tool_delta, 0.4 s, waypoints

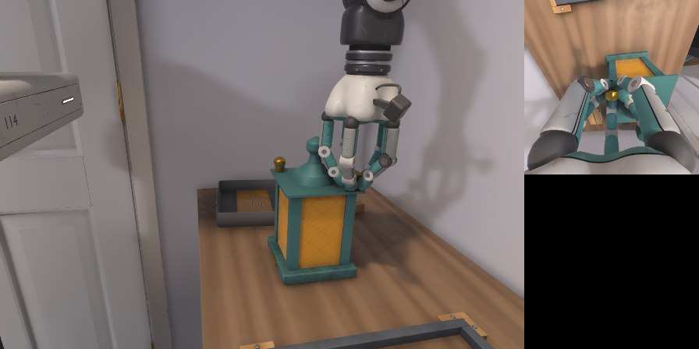R 140 172 465, 0 100 0, -66 0 75, 13, tips 0 -14 147, 14 -5 147, 9 12 146, -9 12 147, -13 -5 146. Base. Camera 342, 0 34 94, 100 -1 0

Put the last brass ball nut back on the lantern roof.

R500500501500500500509t500494500i506498500m503505500r496505500l494498500
